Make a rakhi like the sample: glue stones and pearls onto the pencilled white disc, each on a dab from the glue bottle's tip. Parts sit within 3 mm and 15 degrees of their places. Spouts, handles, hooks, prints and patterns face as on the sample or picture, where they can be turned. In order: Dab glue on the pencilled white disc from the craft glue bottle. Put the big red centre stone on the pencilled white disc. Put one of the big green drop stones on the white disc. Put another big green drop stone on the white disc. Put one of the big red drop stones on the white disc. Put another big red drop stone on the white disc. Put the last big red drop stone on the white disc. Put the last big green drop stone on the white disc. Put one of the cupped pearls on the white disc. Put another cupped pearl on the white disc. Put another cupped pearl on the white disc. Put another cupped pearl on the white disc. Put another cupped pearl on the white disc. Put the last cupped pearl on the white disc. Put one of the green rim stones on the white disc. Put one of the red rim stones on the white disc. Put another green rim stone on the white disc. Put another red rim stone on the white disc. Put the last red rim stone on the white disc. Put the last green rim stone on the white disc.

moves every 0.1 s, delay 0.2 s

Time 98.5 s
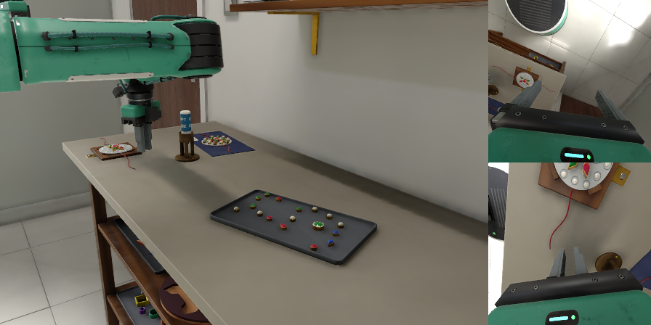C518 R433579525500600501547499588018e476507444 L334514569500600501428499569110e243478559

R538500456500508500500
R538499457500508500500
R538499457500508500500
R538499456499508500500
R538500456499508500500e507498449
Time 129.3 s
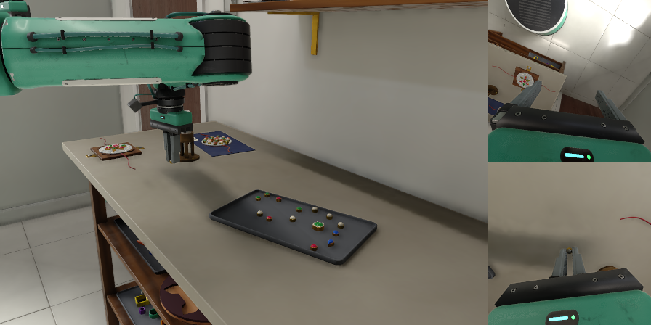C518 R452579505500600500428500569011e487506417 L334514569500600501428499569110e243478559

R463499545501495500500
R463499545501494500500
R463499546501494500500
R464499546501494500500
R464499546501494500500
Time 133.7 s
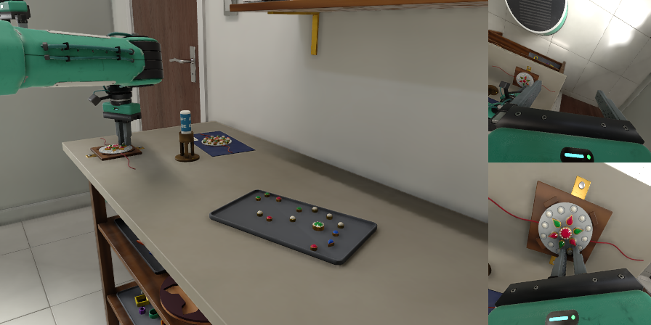C518 R407586565500600500412500547014e441516480 L334514569500600501428499569110e244478559

R502485496
R513482485500502500500
R525484472500504500500
R535490463500507500500
R538496458500509500503e542492466
R538499457500510500500
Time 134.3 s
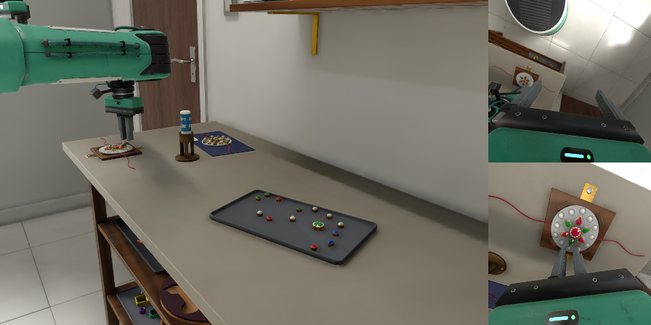C518 R412580560500600500413500549014e449512475 L334514569500600501428500569110e244478559

R538499457500510500500
R538500457499509500500
R539500458499509500500
R539500457500509500500
R539499458500509500500
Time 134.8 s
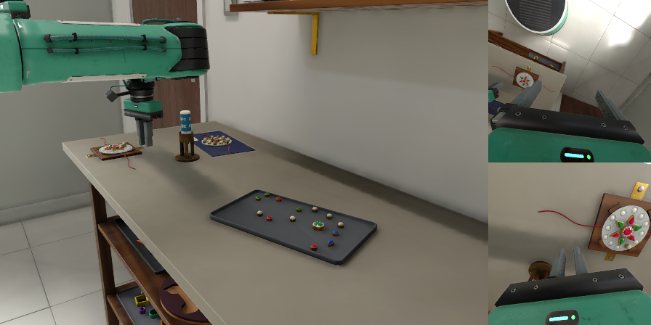C518 R429579540500600501421500561017e469509454 L334514569500600501428499569110e243477559

R539499458500510500500
R538499458499510501500
R538500458499509501500
R538499457500509500500e516495454
R538499457500509500500
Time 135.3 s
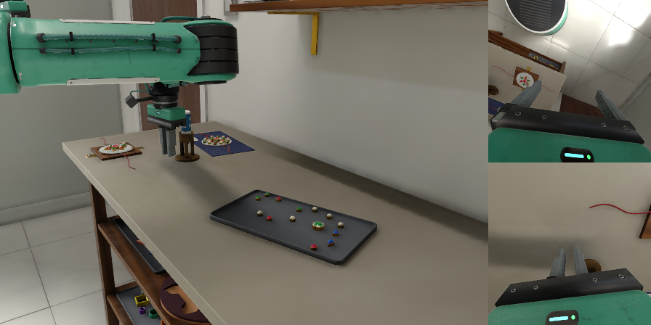C518 R449579518500600501433500574017e483508430 L334514569500600501428499569110e243478559

R538499458500510500500
R538500458499510500500
R539500458499509500500
R539500458500509500500
R538499458500510500500
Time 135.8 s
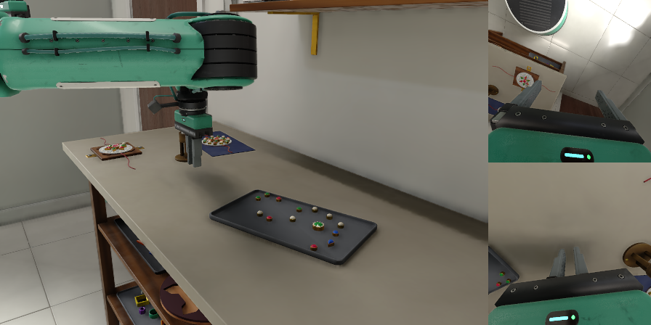C518 R470579494500600500448500585017e489507405 L334514569500600501428499569110e243478559

R538499457500510500500e500498458
R538499458500509500500e497498460
R538500459500509499500e496499462
R538500458499509499500e494501464
R538499458499510500500e494500467
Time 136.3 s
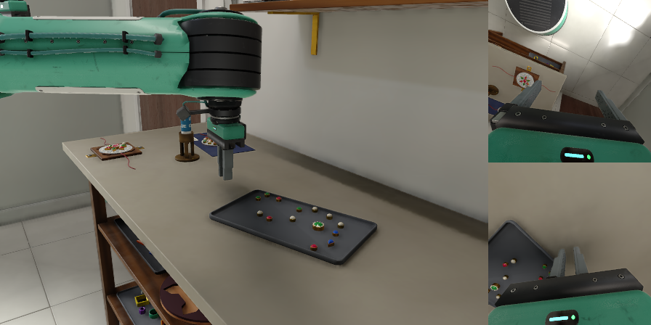C518 R490579472500600501463499593017e488506381 L334514569500600501428499569110e243478559

R538499458500510500500e493500469
R538499458500509500500e492500470
R537500459500509500500e492501474
R535501462500509499500e493501479
R530503467500509499500e494501484
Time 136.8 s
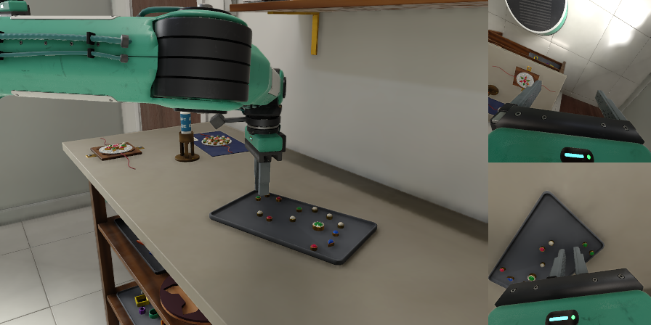C518 R510580450500600500479500598017e484506363 L334514569500600501428499569110e243478559

R520506477500509500500
R511508487500508500500
R504506495
R501502498
hold
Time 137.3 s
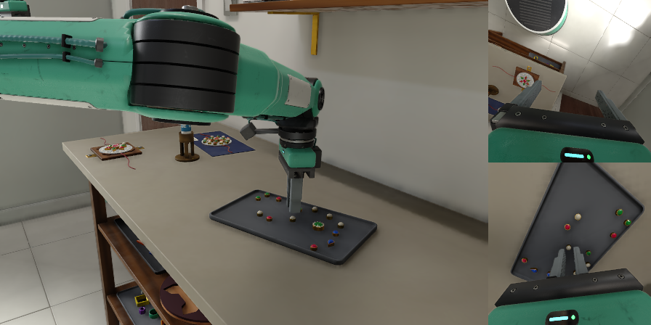C518 R523582436500600501495499600017e481507355 L334514569500600501428499569110e244478559

hold
hold
hold
R499499501
hold
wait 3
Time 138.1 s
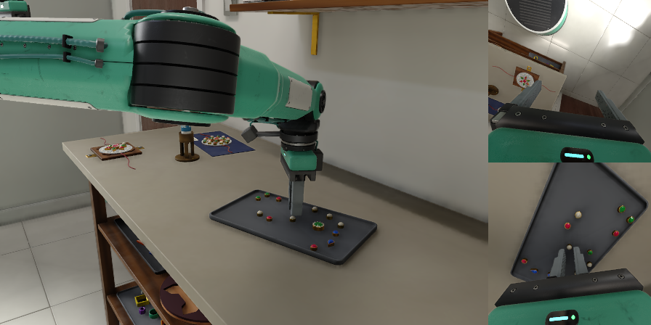C518 R523583436500600501496499600017e481507355 L334514569500600501428499569110e244478559

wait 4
R499504500
R499508500
R499510499
R499507499
R499504499
R499501500500500500492
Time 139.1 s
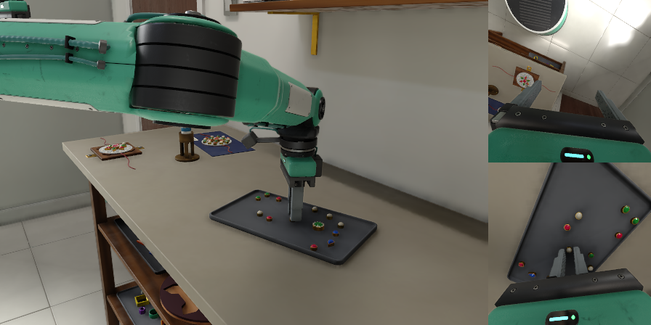C518 R523586436500600500496500600017e481508355 L334514569500600501428499569110e244478559

hold
R499499500500499500500
hold
hold
hold
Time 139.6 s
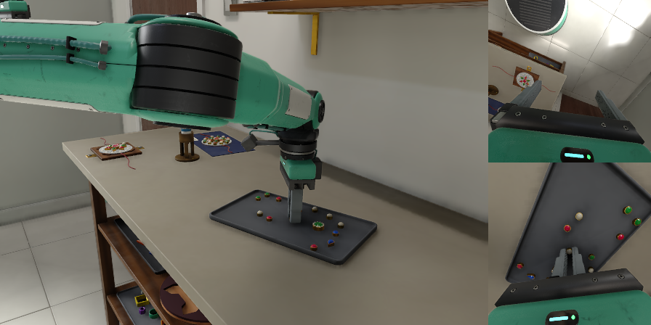C518 R523587436500600500495500600012e481508356 L334514569500600501428499569110e244478559

hold
R500492499
R498484501
R487479511
R474480522
R464487530
R458494535e508497522
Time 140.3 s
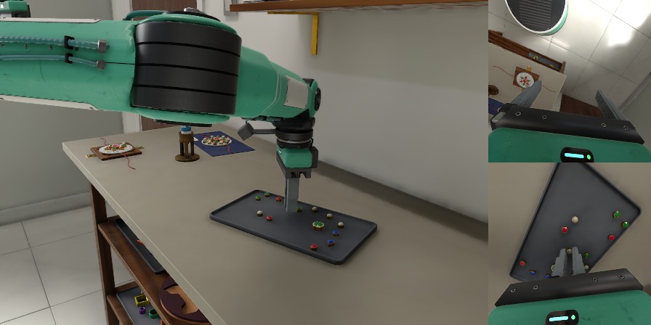C518 R520581439500600501495499600012e481507355 L334514569500600501428499569110e244478559

R456499537e510497527
R456499538e508498530
R456499537500500500500e509501532
R456498537e508500535
R457499537e507499539
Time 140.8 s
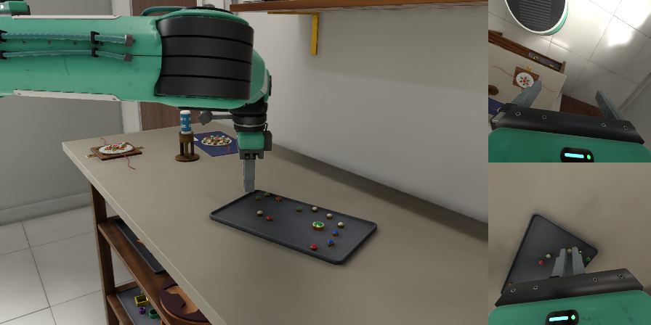C518 R499579458500600500495500600012e485506366 L334514569500600501428499569110e244478559

R457499537e506499541
R458499538
R458499538
R459499539
R460499539
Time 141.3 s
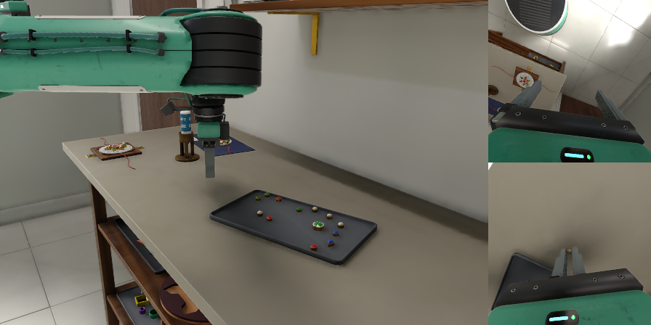C518 R477579478500600500495500600012e489506386 L334514569500600501428499569110e244478559

R460499540e496500552
R460500540e492499553
R461499541
R462498542
R463499542501501500500
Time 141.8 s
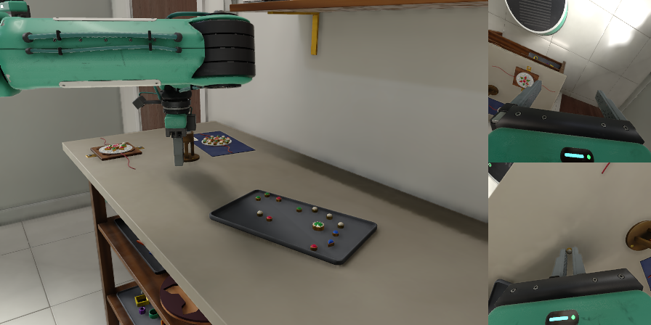C518 R457579500500600500495500600012e488506411 L334514569500600501428499569110e244478559

R463499542
R464499543
R464499543
R464499543
R465499543e468500547
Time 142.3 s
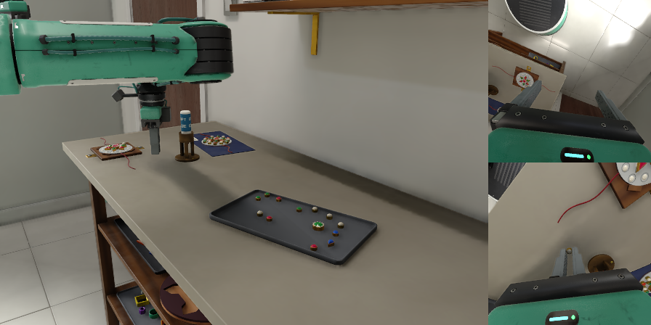C518 R438579523500600500496500600012e479508438 L334514569500600501428499569110e243478559

R465499544e465501545
R465498543
R467499540
R471501536
R479503526
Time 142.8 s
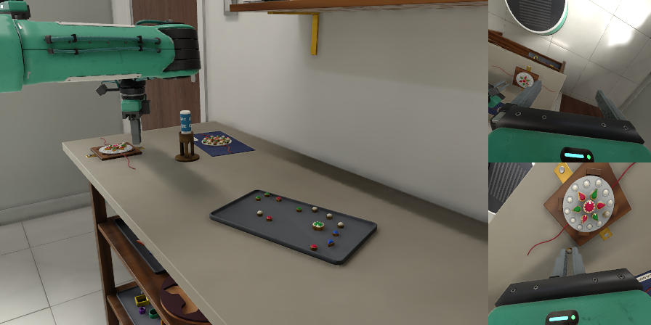C518 R422579545500600500496500600012e463509462 L334514569500600501428499569110e244477559

R487505515
R495507506
R499507501
hold
hold
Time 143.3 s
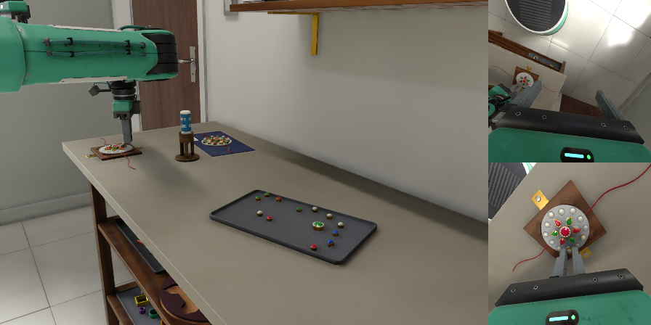C518 R412581557500600500496500600012e451512473 L334514569500600501428499569110e244477559

R500499498
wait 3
R501499498
R501499497
hold
hold
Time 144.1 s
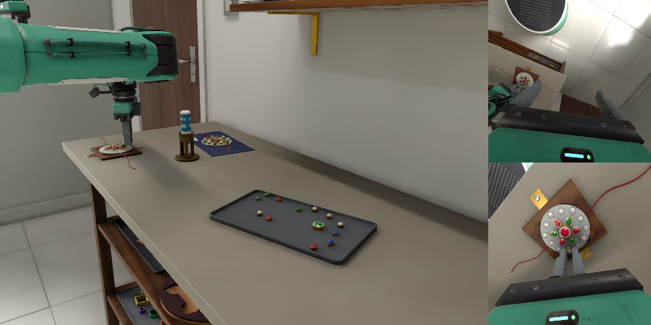C518 R413582557500600500496500600012e451513473 L334514569500600501428499569110e244477559

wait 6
R500501498500501500500
R500503498
R500504498500501500500
R500504499
R500504499
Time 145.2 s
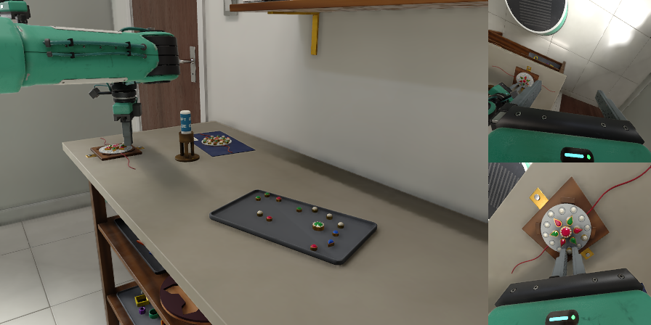C518 R413583557500600500496500600012e451513473 L334514569500600501428499569110e244477559

R500504499
R500502498
R500501498500500499503
hold
hold
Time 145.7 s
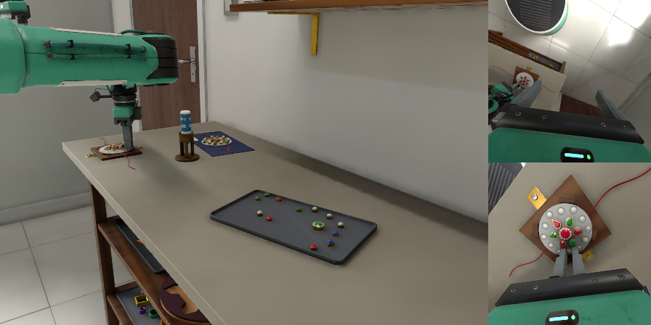C518 R413586557500600500497500600012e451514473 L334514569500600501428499569110e244477559

hold
R501492499
R503485496
R511482483501503500500
R520485469500506501500
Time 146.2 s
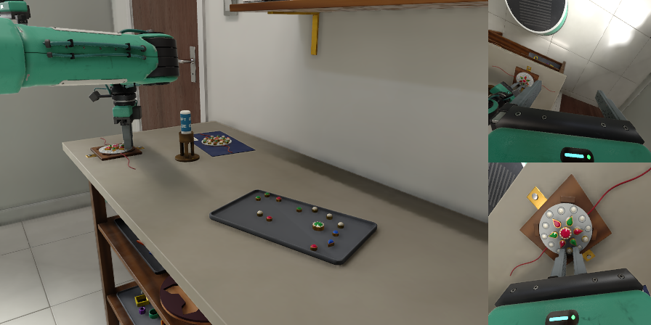C518 R413584556501600500497500600015e451514473 L334514569500600501428499569110e244477559

R528490458500508501500
R531495454500509500503
R532499452500510500500
R532500453499511500500
R532500453499511500500
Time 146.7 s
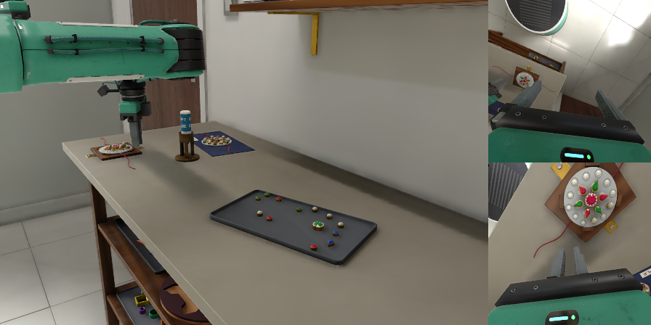C518 R425579539500600501509499600018e466509459 L334514569500600501428499569110e244477559

R532499452499511500500
R533499452500511500500
R534499453500511500500e523495451
R534500454500511500500
R534500456499511500500
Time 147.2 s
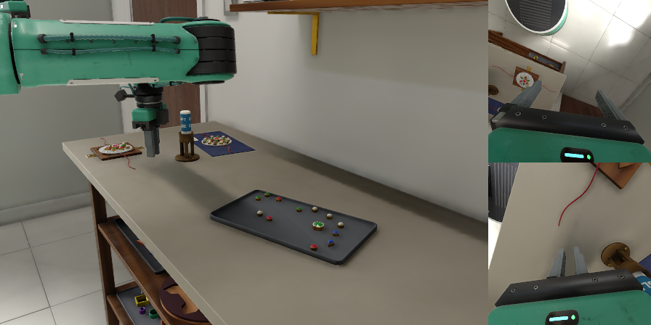C518 R441579514501600501529499596018e481508435 L334514569500600501428499569110e243478559

R535500456499510500500
R536499456500510500500
R537499456500511500500
R537499457500511500500e504497450
R538500458499511500500e502497452
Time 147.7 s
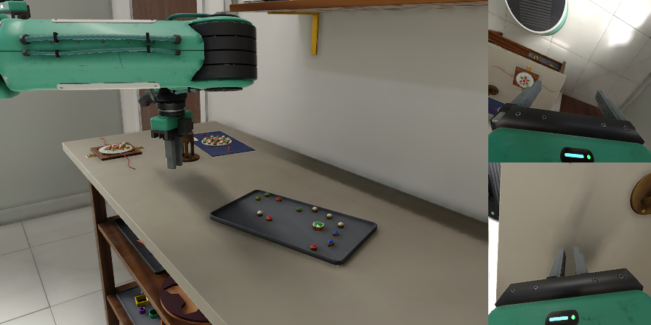C518 R457579493501600501544499590018e488507407 L334514569500600501428499569110e243478559

R539500459499510500500e500499453
R539500460500510500500e496501454
R540499460500511500500e494499455
R540499460500511500500
R540500460500511500500
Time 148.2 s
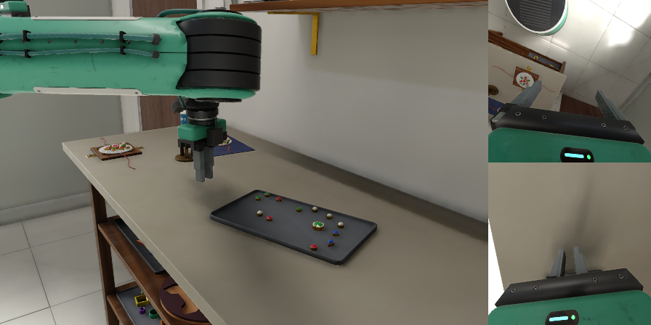C518 R476579472500600500561500579018e488506381 L334514569500600501428499569110e243478559

R540500461500511500500
R539500462499511500500
R536501464499510500500
R531503469500510499500
R521506479500510499500
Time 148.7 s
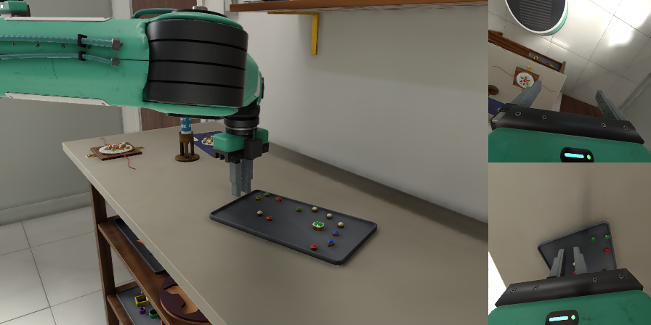C518 R499580449499600500577500564018e483507360 L334514569500600501428499569110e244478559

R512508488500509499500
R505506495500505500500
hold
hold
hold
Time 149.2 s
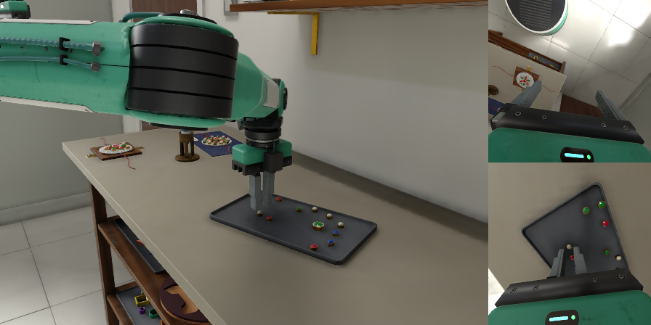C518 R507583441500600500585500553018e481508354 L334514569500600501428499569110e244478559

hold
hold
R498499501
hold
hold
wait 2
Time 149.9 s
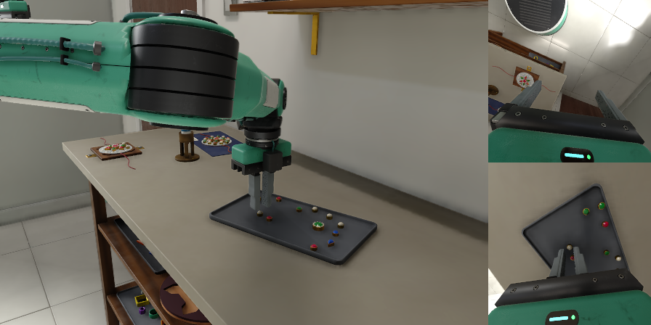C518 R507583441500600500584500553018e481508354 L334514569500600501428499569110e244478559

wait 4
R500504500e502498504
R500509500
R499510500
R499508499
hold
R499501499500500500492
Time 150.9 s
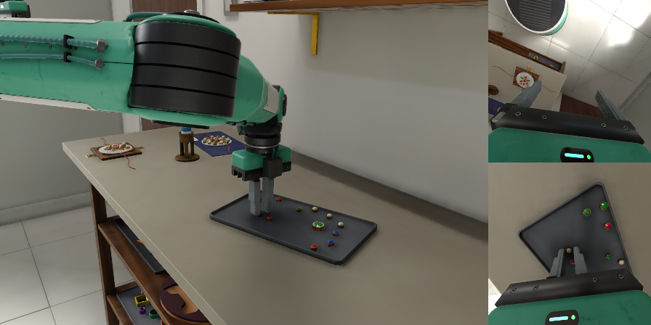C518 R507586441500600500585500553018e481508355 L334514569500600501428499569110e244478559

R499500500500499500500
R499500500500498500500
hold
R499499499
hold
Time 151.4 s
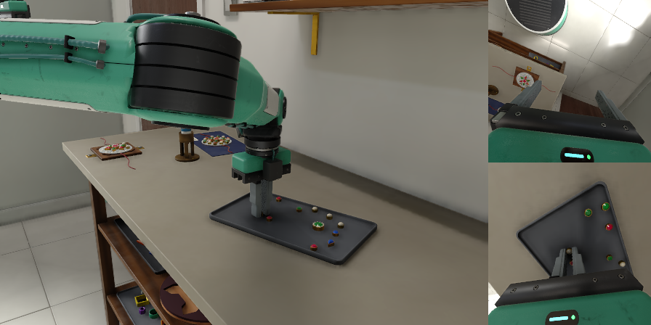C518 R507587441500600500584500555012e481508355 L334514569500600501428499569110e244478559

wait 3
R500491499
R498484502
R487479513
R474480525
R465487535
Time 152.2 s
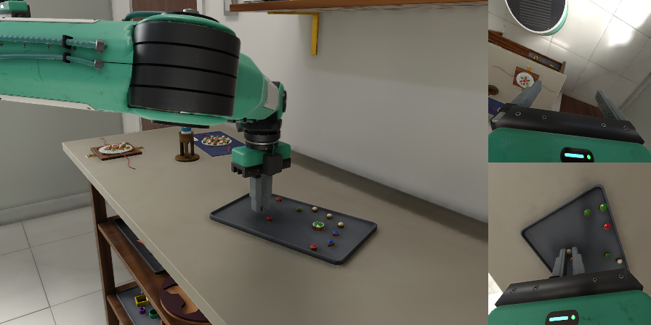C518 R506583442500600500584500555012e481508355 L334514569500600501428499569110e244478559

R460495540e512497536
R458499542e513497541
R458499542e510498544
R458499541e508499547
R459499541
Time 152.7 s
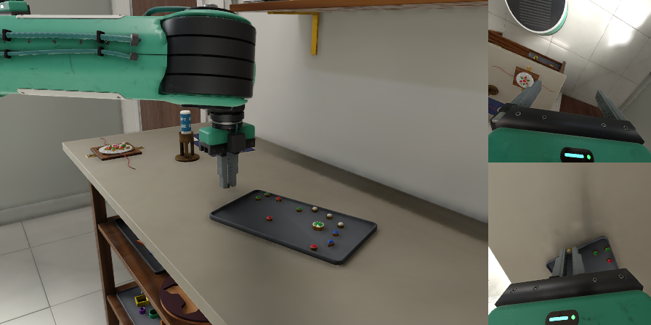C518 R490579460500600500584500555012e486506368 L334514569500600501428499569110e244477559

R459499541
R459499541500501500500
R458499541
R459499541
R458499542e493500555
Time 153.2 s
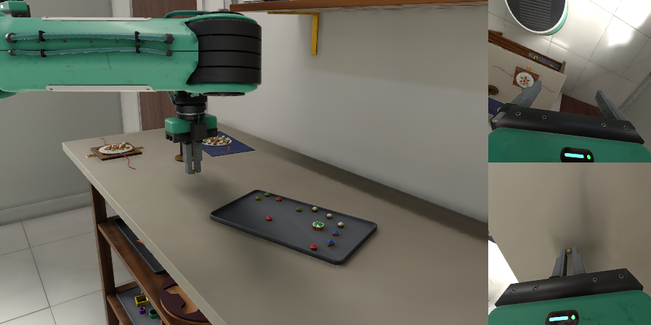C518 R467579484500600499584500554012e489506393 L334514569500600501428499569110e244478559

R459499541501500500500
R459499541
R459499541
R459499541
R459499541
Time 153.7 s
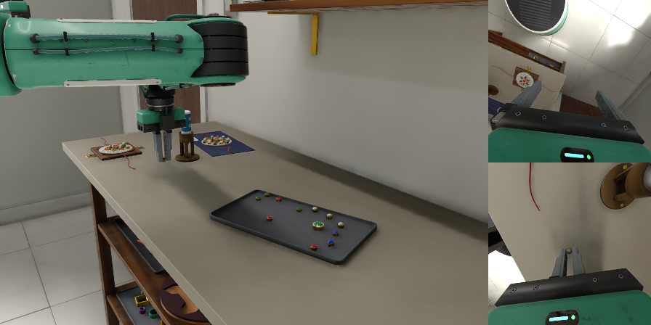C518 R448579504500600500584500554012e486507421 L334514569500600501428499569110e243478559

R459499541e474501550
R460499540
R459498541
R459499540
R462500538
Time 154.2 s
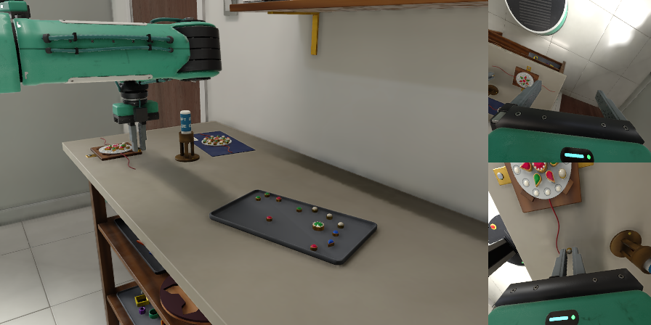C518 R427579527500600500584500554012e474508448 L334514569500600501428499569110e243477559

R466501534501501500500
R475503525
R485505515
R494506506
R498506501
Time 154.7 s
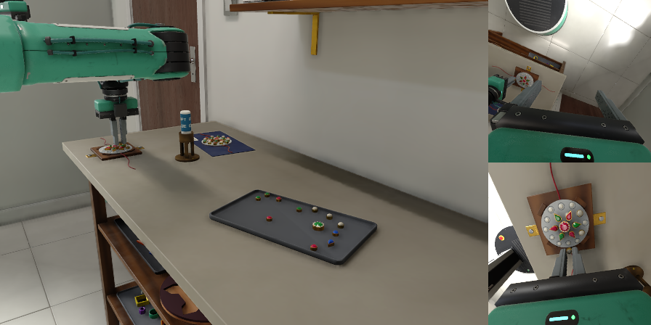C518 R409580547500600500585500553012e457511468 L334514569500600501428499569110e244477559

R500504499
hold
hold
hold
hold
hold
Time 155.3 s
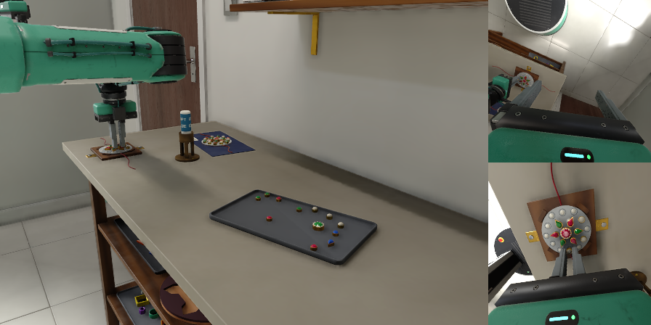C518 R408582548500600500585500553012e455513469 L334514569500600501428499569110e244477559

R501499497
hold
R501499497
hold
hold
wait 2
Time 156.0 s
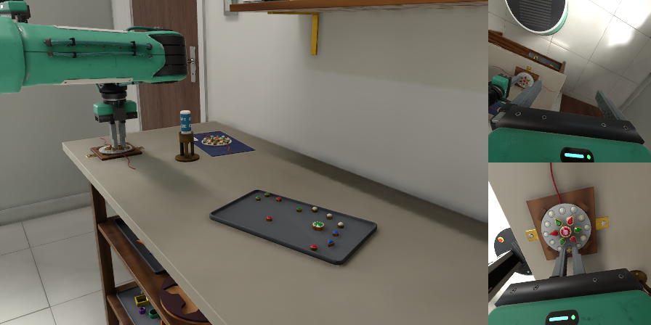C518 R408582548500600500585500553012e456513469 L334514569500600501428499569110e244477559

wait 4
R500501499
R500503499
R500505498
R500505498
R500504498
R500504499
hold
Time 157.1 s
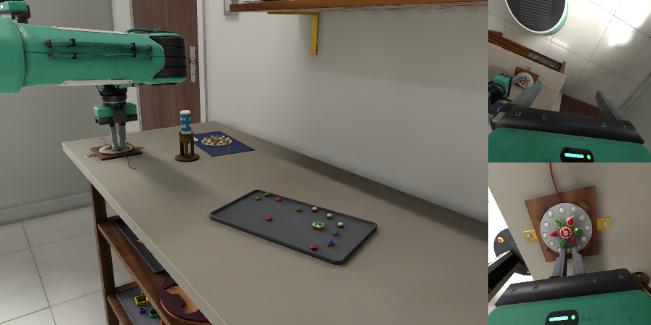C518 R408584547500600500585500553012e456514469 L334514569500600501428499569110e244477559

R501501499500501500503
hold
hold
hold
hold
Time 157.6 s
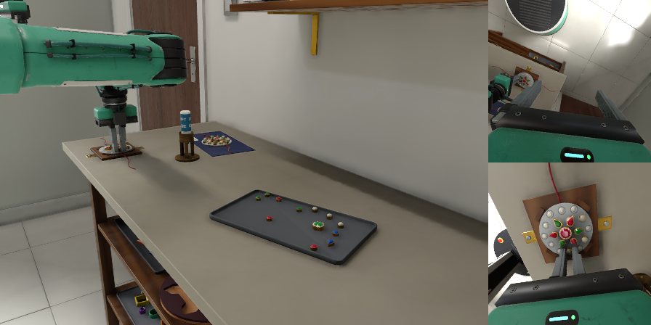C518 R408585547500600500585500553012e456514469 L334514569500600501428499569110e244477559

hold
hold
R500491499
R503484496
R516482486
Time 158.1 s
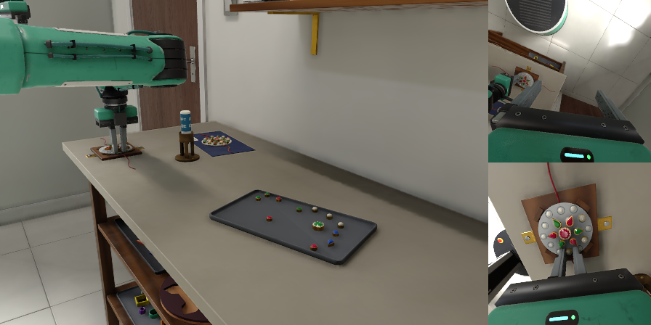C518 R408586547500600500585500553015e456514469 L334514569500600501428499569110e244477559

R530485473
R540491465
R544496462500500500503
R544499462
R544499462
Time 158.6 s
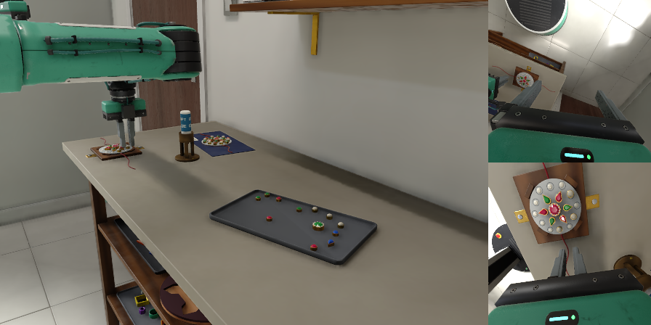C518 R418579538500600500585500553015e466510459 L334514569500600501428499569110e244477559

R544499462e527495456
R545500461e524494456
R545500461
R544499462
R545499462
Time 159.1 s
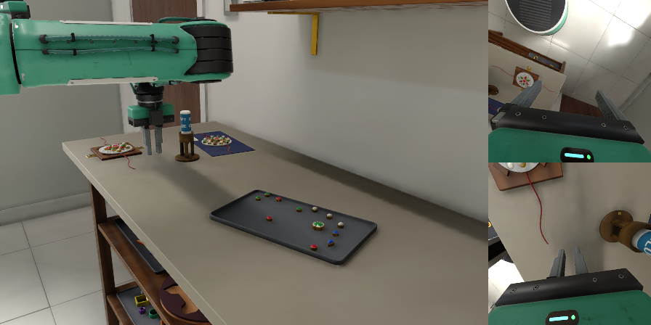C518 R441579519500600501585500553018e480508436 L334514569500600501428499569110e243478559

R545500461
R544500461
R544500462
R544499462e506496457
R545499462
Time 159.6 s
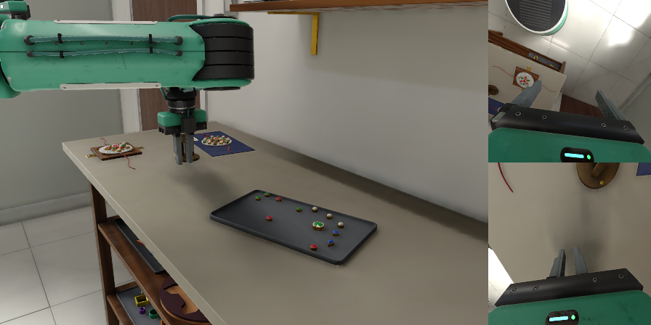C518 R464579499500600501585500553018e488507410 L334514569500600501428499569110e243478559

R545499462500499500500
R544500462
R544499462
R544499462
R545500462
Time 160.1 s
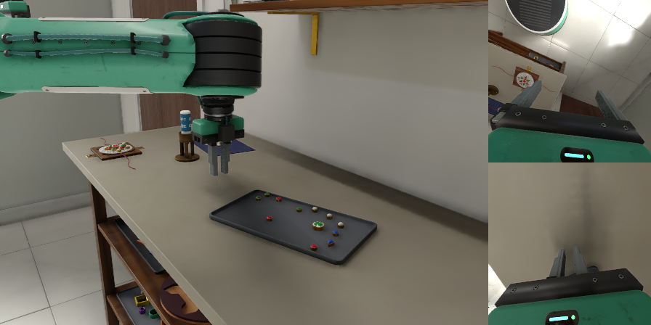C518 R487579479500600501585500553018e489507387 L334514569500600501428499569110e243478559

R544500462e496498473
R544500463e496497477
R544499463
R544499463
R544499462
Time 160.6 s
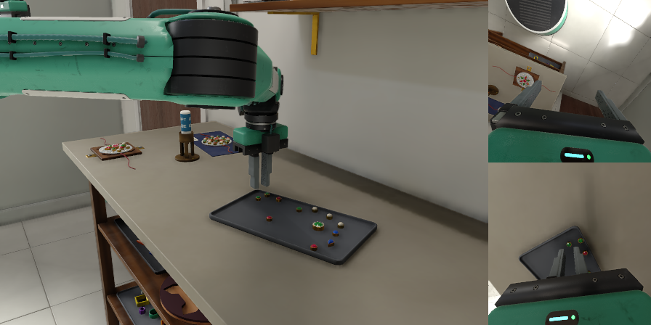C518 R509580459500600500585500553018e486506370 L334514569500600501428499569110e243478559

R544499462
R543500463
R541501466
R536503470e500499499
R525505479
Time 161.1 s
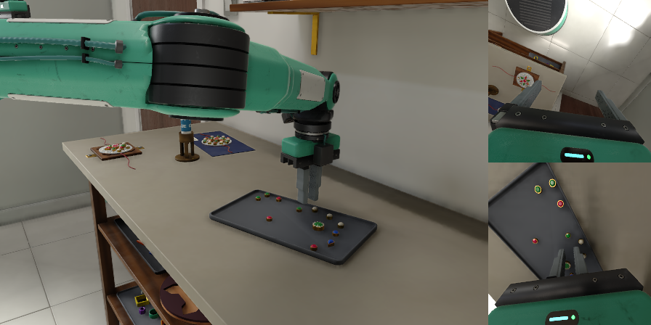C518 R532580439500600501585500553018e483508361 L334514569500600501428499569110e244478559

R514507487
R505505495
R501501498
R499499500
hold
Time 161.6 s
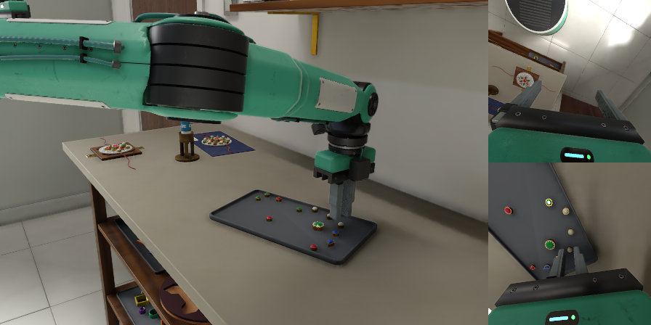C518 R544583429500600501585500553018e483508361 L334514569500600501428499569110e244478559

hold
hold
R498499501
hold
hold
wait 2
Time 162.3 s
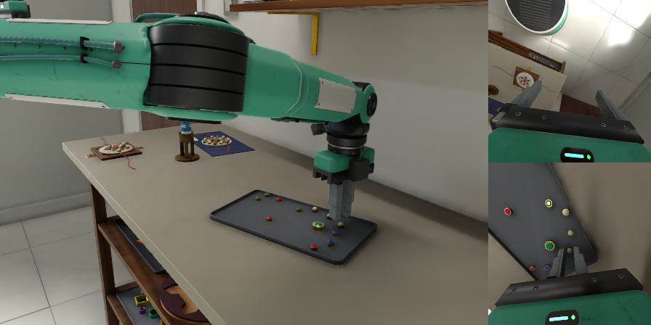C518 R543583429500600500585500553018e483508361 L334514569500600501428499569110e244478559

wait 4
R499504500
R499509500
R499510499
R499508499
R499504500
R499501500500500500492
